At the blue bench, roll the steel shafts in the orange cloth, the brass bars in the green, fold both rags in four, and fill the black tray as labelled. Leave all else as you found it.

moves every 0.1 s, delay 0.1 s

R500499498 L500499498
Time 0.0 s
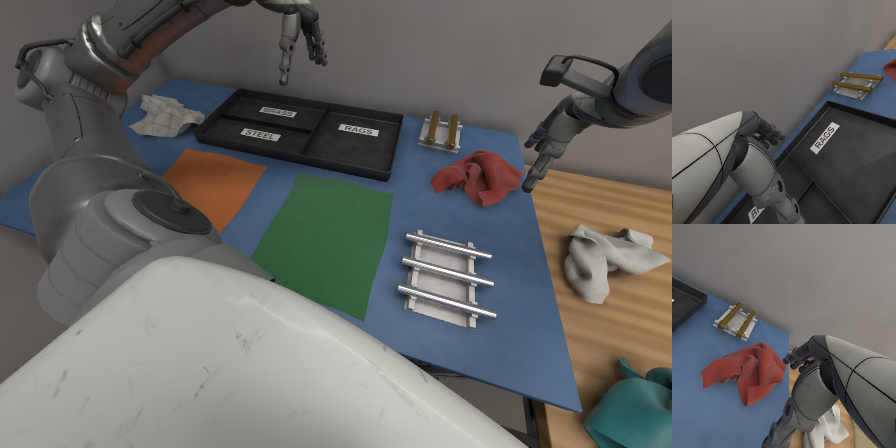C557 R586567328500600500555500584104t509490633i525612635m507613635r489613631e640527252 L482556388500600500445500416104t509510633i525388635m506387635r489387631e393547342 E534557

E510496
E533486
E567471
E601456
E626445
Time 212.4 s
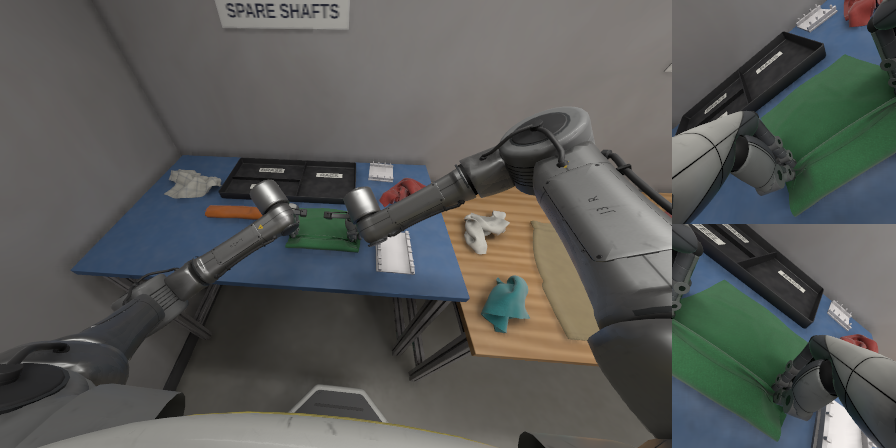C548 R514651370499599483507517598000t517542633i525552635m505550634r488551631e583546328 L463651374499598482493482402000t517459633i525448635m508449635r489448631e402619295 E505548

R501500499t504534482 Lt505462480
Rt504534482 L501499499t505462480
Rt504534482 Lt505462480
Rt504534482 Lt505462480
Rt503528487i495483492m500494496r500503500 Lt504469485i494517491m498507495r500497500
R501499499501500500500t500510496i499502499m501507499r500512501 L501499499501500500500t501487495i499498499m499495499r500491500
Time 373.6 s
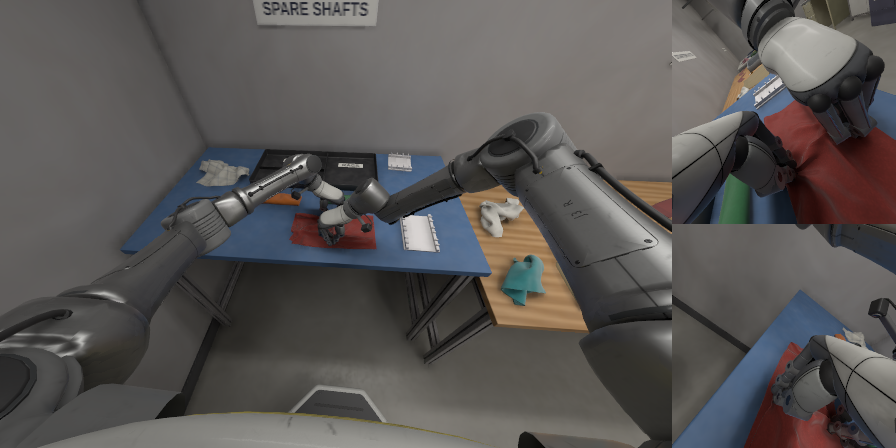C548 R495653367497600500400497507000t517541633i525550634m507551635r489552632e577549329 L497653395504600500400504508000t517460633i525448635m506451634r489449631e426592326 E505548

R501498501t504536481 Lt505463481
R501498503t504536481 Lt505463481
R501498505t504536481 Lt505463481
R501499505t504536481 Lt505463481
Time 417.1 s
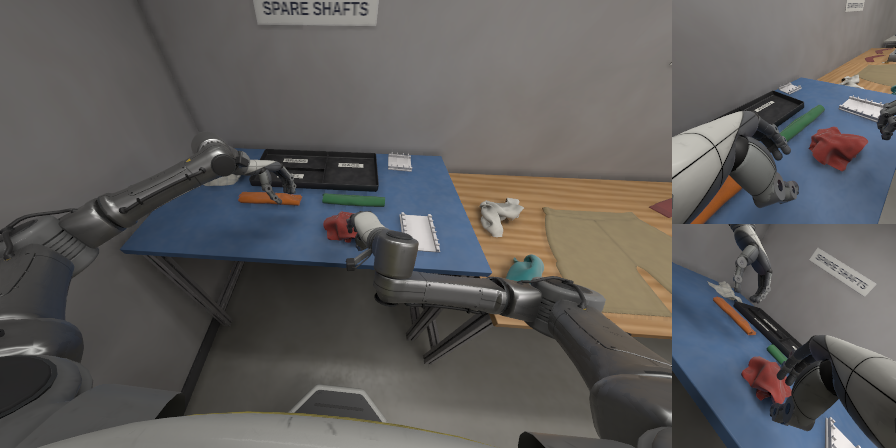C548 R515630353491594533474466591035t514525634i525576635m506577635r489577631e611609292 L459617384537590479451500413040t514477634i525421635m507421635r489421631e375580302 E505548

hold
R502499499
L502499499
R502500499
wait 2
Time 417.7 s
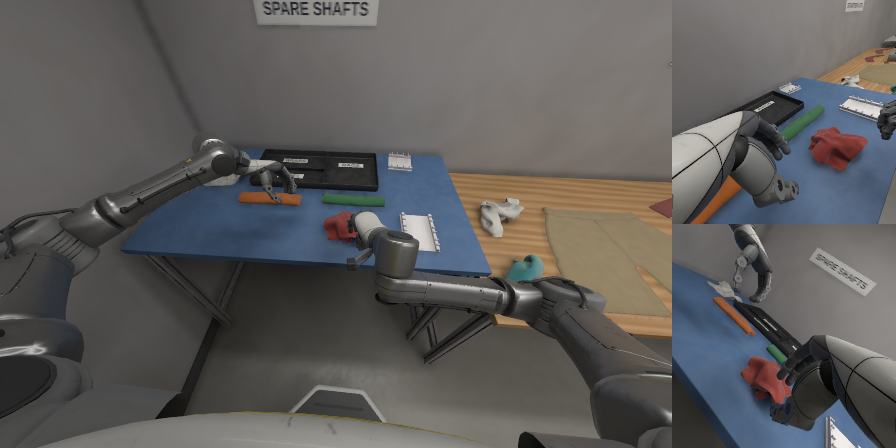C548 R515631353491594532474466591035t514525634i525576635m506577635r489577631e611608292 L460617384537590479451500413040t514477634i525421635m507421635r489421631e375580302 E505548

hold
R500500500501500501500t499497500i500503500m500503500r500503500e501498501
R499501502503500501500t499493500i500507500m500507500r500507500
R498503505505501501500t498490500i500510500m500510500r500510500
R497506506506502501500t498489500i500511500m500511500r500510500
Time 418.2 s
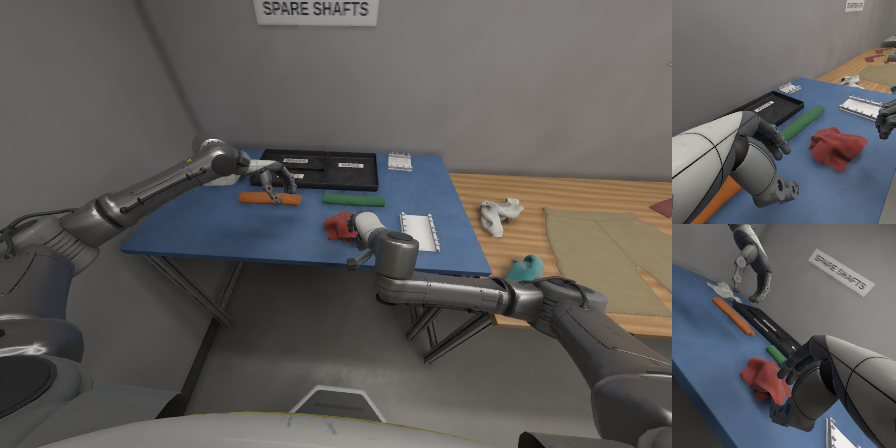C548 R515631354490593535475464590044t514521634i525581635m506581636r489582631e611609292 L460617384537590479451500413040t514477634i525421635m507421635r489421631e375580302 E505548

R497507508507502502500t498489500i500511500m500511500r500510500
R496507509508501502500t498489500i500511500m500510500r500511500
R497507509508502502500t499491500i500509500m500508500r500509500
R497508509508502502500i500505500
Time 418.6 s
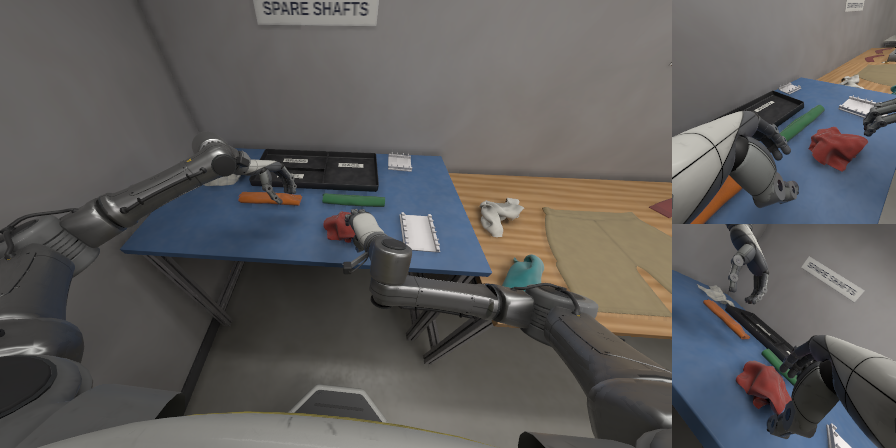C548 R513633358489590543478456587069t512509634i525594635m506594636r489594631e609612290 L460617384537590479451500413040t514477634i525421635m507421635r489421631e375580302 E505548

R496508509508502502500
R496508509508502502500
R496507509508502502500
R496507508508501502500
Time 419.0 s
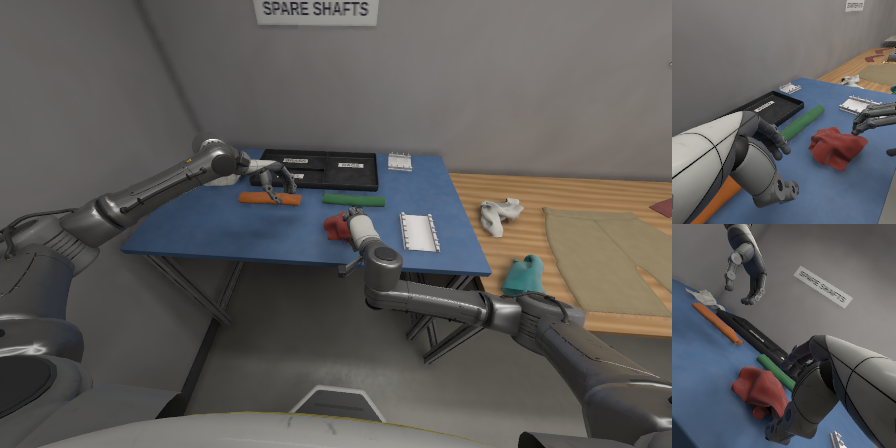C548 R511637362489584553481446582079t511503634i525599635m506598636r489599631e605617287 L460617384537590479451500413040t514477634i525421635m507421635r489421631e375580302 E505548

R496507509508501502500e492506497
R497507509508501502500e492506498
R497507510507501502500e492505499
R499507511505501501500
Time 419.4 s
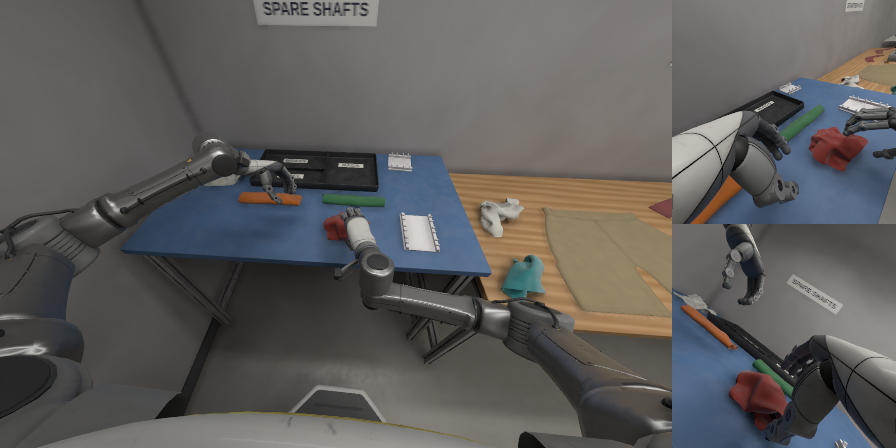C548 R509640367488577563485436575079t511503634i525599635m506598636r489599631e601621285 L460617384537590479451500413040t514477634i525421635m507421635r489421631e375580302 E505548

R500506512503501501500
R501505512
R501504512
R501504511
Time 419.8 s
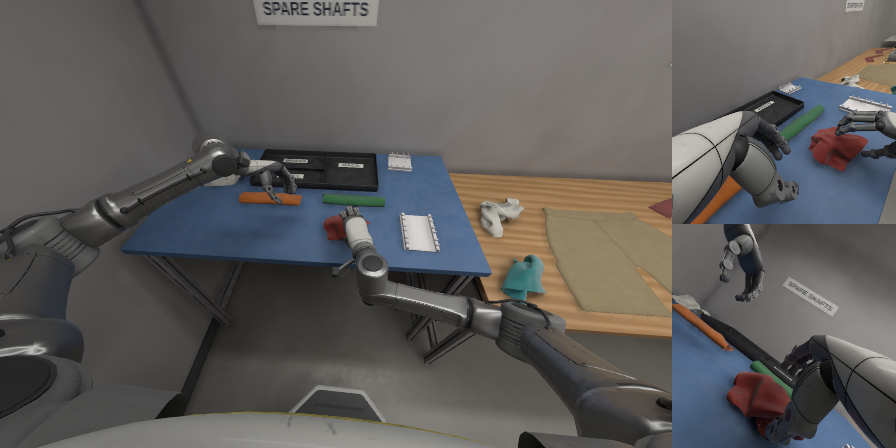C548 R509643373487574566486433573079t511503634i525599635m506598636r489599631e599622286 L460617384537590479451500413040t514477634i525421635m507421635r489421631e375580302 E505548

R501505508
R501505506
R501504503
R501504501
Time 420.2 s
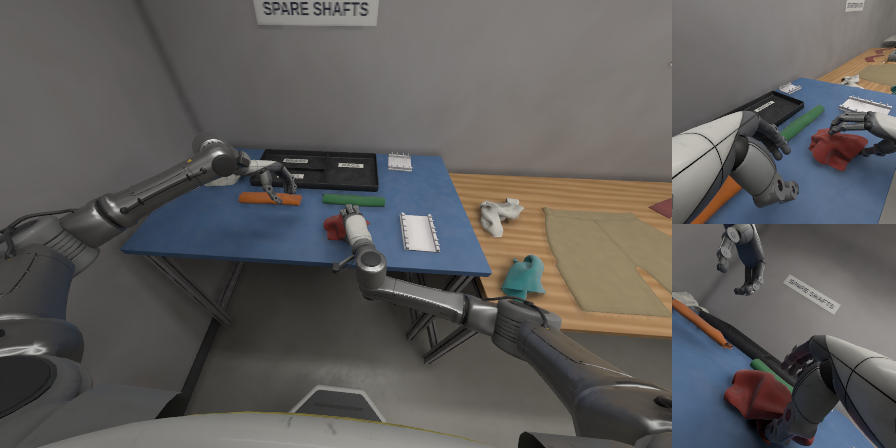C548 R509645377487574566486433573079t511503634i525599635m506598636r489599631e598622286 L460617384537590479451500413040t514477634i525421635m507421635r489421631e375580302 E505548

R501503499
R501503500e500498503
hold
hold
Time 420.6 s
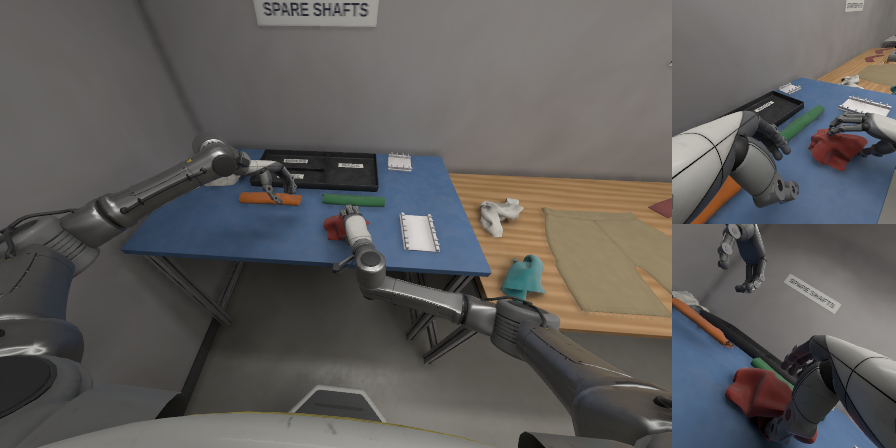C548 R509646377487575565486433573077t511505634i525599635m506598636r489599631e598621288 L460617384537590479451500413040t514477634i525421635m507421635r489421631e375580302 E505548

hold
Rt500497500 L501499499
hold
R501502498t499496500
R501502496
R500502493500500500500t499495499
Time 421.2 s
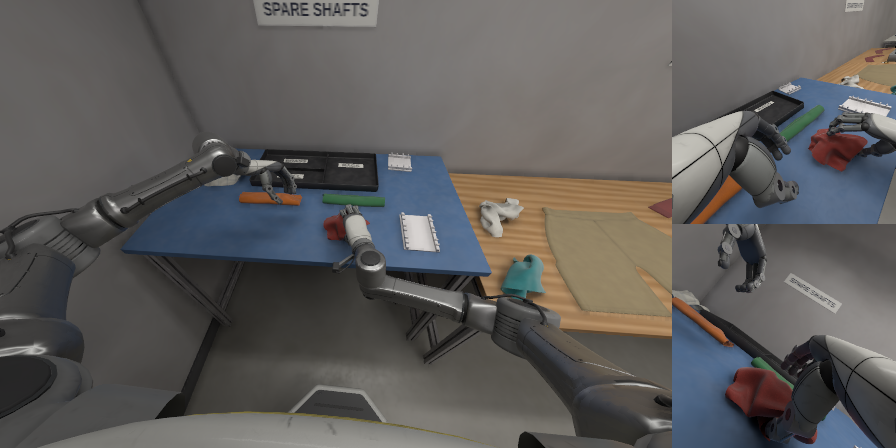C548 R509646377488575565486434574077t511505634i525599635m506598636r489599631e598621287 L460617384537590479451500413040t514477634i525421635m507421635r489421631e375580302 E505548

R500502489
R501501486499500500500t499492499
R501501485499500500500t499491499
R501501485498500500500t499490499
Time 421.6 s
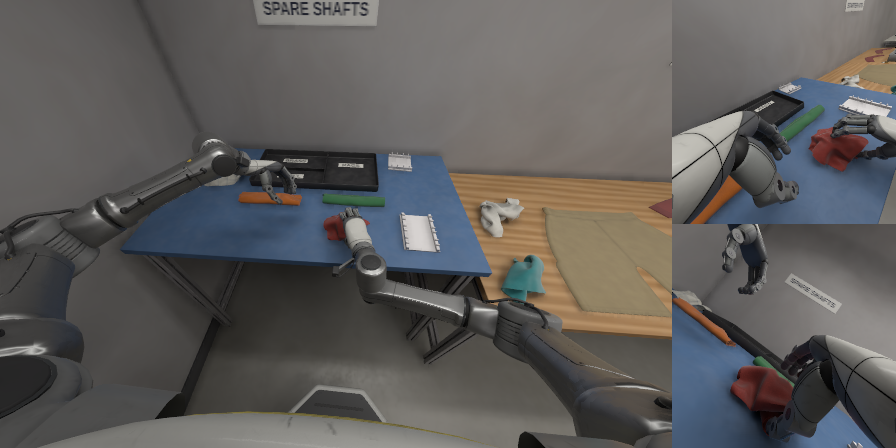C548 R509646372488576564486435574075t511507634i525599635m506598636r489599631e599623284 L460617384537590479451500413040t514477634i525421635m507421635r489421631e375580302 E505548

R501501485
R501501486499500500500t498490499e503501497
R501502486499500500500t498490499
R501502486498500499500t498489499
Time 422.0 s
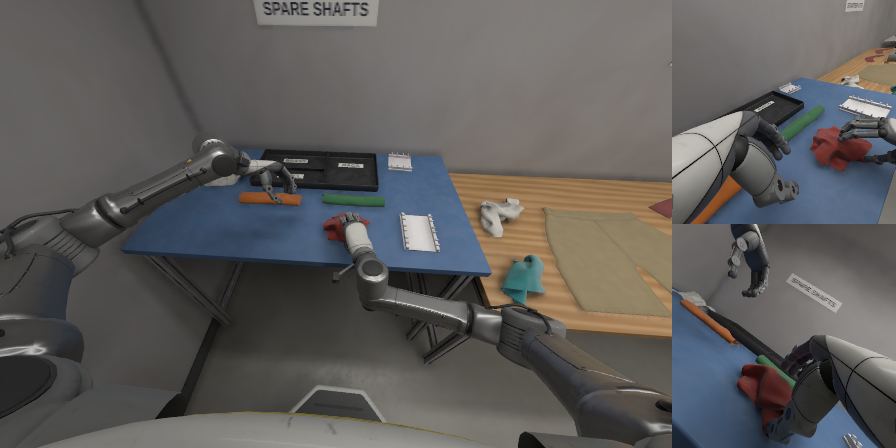C548 R509646367488577563486436575076t511506634i525599635m506598636r489599631e601623283 L460617384537590479451500413040t514477634i525421635m507421635r489421631e375580302 E505548

R501502485
R501502485498500500500t498488499
R501502486t498488498
R501502489499500500500t498487498
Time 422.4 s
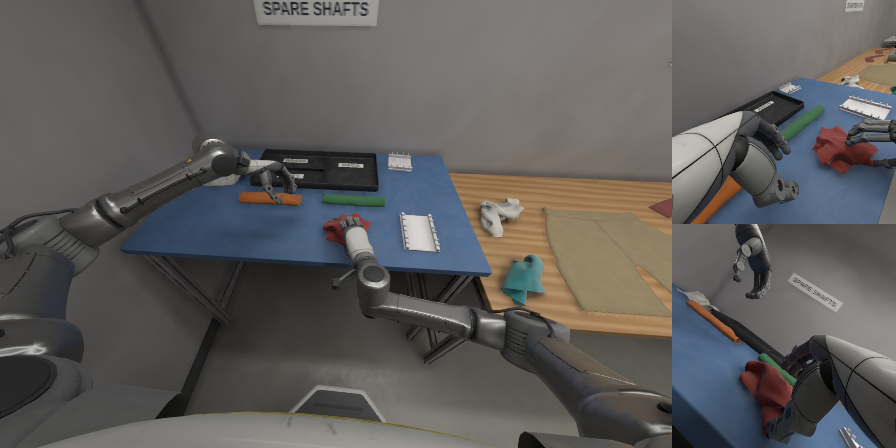C548 R509646362488578561485438577077t511505634i525599635m506598636r489599631e602624281 L460617384537590479451500413040t514477634i525421635m507421635r489421631e375580302 E505548

R501503492
Rt498488498
R501502496
R501502497
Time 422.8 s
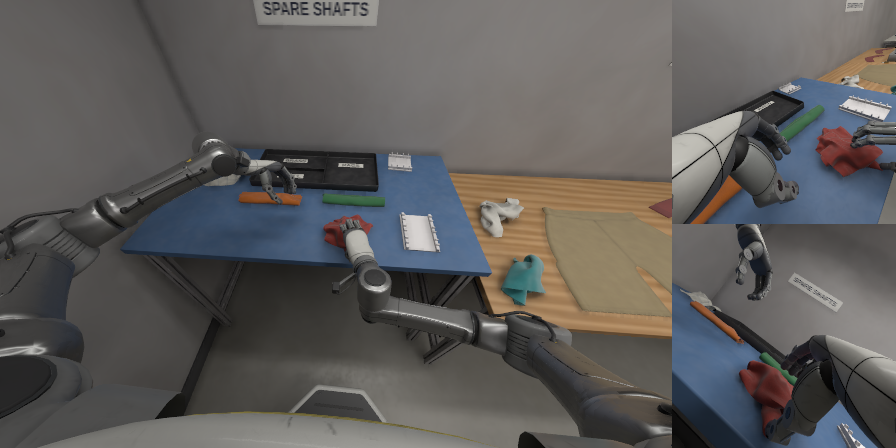C548 R509646360488579561485438577077t511505634i525599635m506598636r489599631e602625280 L460617384537590479451500413040t514477634i525421635m507421635r489421631e375580302 E505548

hold
Rt498489498
Rt499490498
Rt499491498 L503500497500499500500
L506503495500499499500
Rt499491498 L511509490499498498500
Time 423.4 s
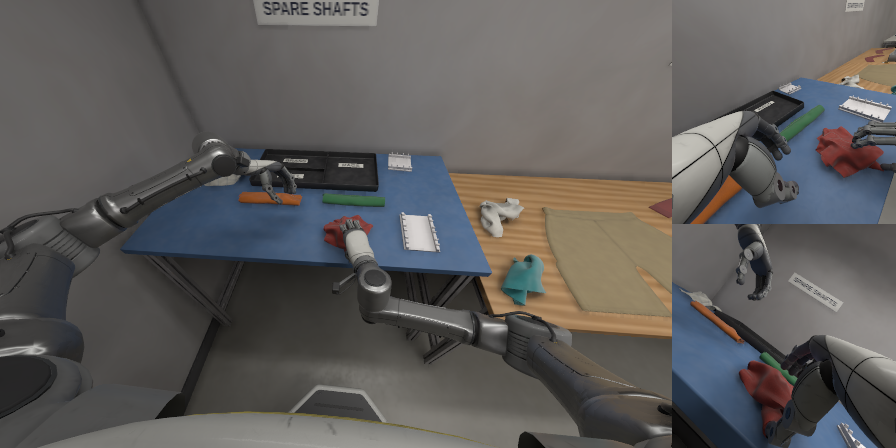C548 R509646360488579561485438577078t511504633i525599635m506598636r489599631e602625280 L460617383537590479451500413040t514477634i525421635m507421635r489421631e375581301 E505548

Rt499490498 L516515485498496496500
L521519480498495495500
L523521478498495494500
L525522478497495494500
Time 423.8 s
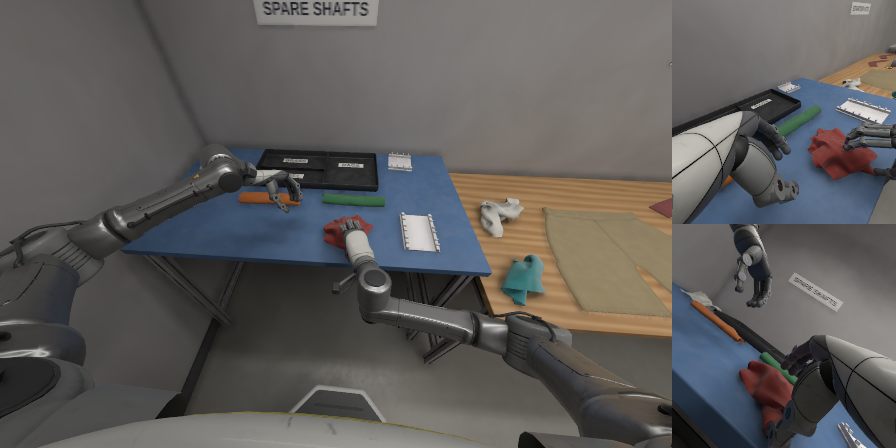C548 R509646360488579561485438577079t511503632i525599635m506598636r489599631e602625280 L467624377543588479456500410040t514477634i525421635m507421635r489421631e376589298 E505548

Rt499490498 L525523478497495494500
L525523478497495494500
L524523477498495494500
L524521479498496494500
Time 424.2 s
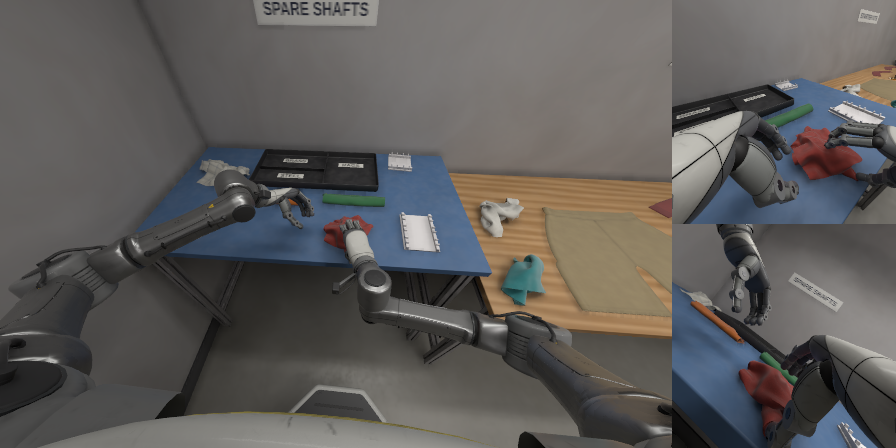C548 R509646360488579561485438577080t511502631i525599635m506598636r489599631e602625280 L477633369552583479463500407040t514477634i525421635m507421635r489421631e379601292 E505548

L524520483498497495500
L523518488499498497500
L522515492
L520513495500499500500
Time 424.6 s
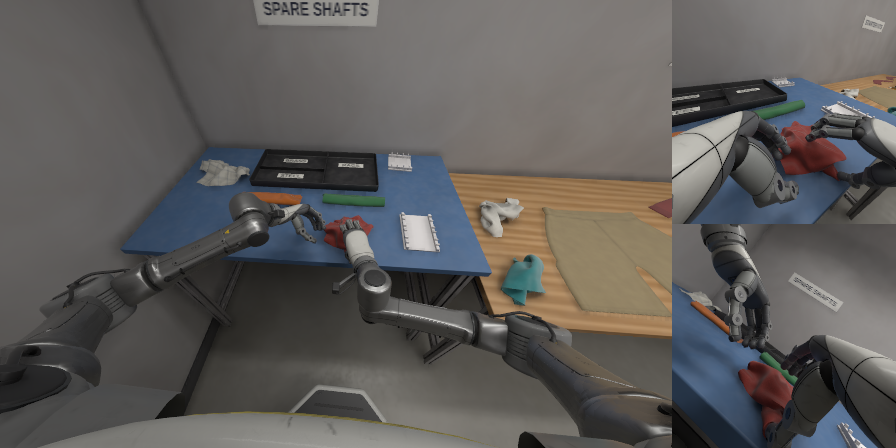C548 R509646360488579561485438577080t511502631i525599635m506598636r489599631e602625280 L487641363558579480467500406040t514477634i525421635m507421635r489421631e386611289 E505548

L519513496
L516512496
L512511497
L507510498
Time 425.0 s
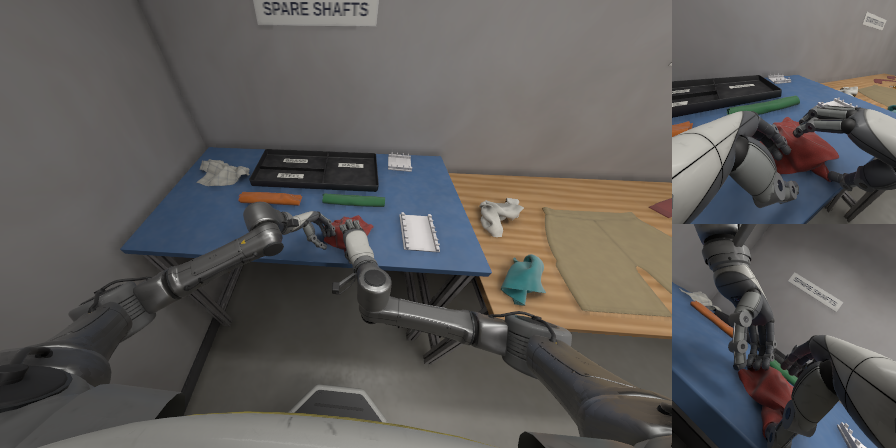C548 R509646360488579561485438577080t511502631i525599635m506598636r489599631e601625280 L494646362558579480467500406040t514477634i525421635m507421635r489421631e391616289 E505548

L504509499
L502507499
L501505499
hold
